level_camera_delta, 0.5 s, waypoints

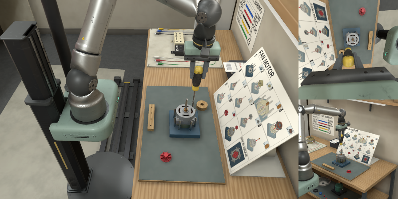R 162 542 686, -1 100 -1, -100 -1 3, 31. Base. Camera 802, -1 69 72, 100 2 0

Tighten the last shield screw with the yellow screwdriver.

R498502502498627501491 B500500500
